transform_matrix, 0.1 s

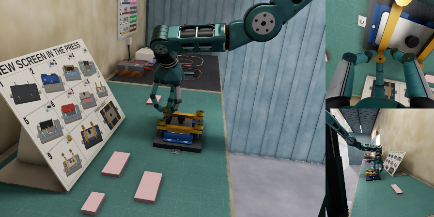R 349 389 63, 1 0 -100, -80 60 -1, 19, tips 0 -16 151, 16 9 151, -17 10 152. Base. Camera -486 620 408, 90 -23 -37, -23 -97 5
matrix: -0.596 -0.803 0.007 0.349 -0.803 0.596 0.000 0.389 -0.004 -0.006 -1.000 0.063; gripper: 0.019; thumb: 0.000 -0.016 0.151; index: 0.016 0.009 0.151; middle: -0.017 0.010 0.152
base: 0.000 0.000 0.000

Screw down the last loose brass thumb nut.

matrix: -0.604 -0.797 0.007 0.350 -0.797 0.604 0.001 0.390 -0.005 -0.005 -1.000 0.066; gripper: 0.020; thumb: 0.000 0.010 0.134; index: -0.019 -0.010 0.124; middle: 0.020 -0.012 0.120
